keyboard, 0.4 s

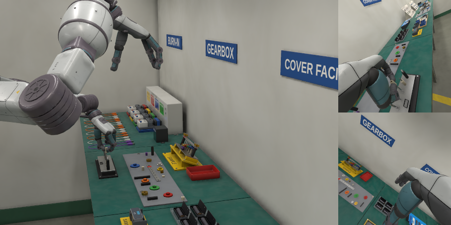R -116 151 1408, 0 100 0, 94 0 34, 119, tips 21 -14 152, 30 130 154, 6 130 155. L -299 596 1859, 6 100 -5, -82 8 57, 0, tips 24 -43 132, 27 -70 135, 9 -56 79. Base. Camera 691, -1 22 98, 100 2 0

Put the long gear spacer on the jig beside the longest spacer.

L> a2 f5 w1
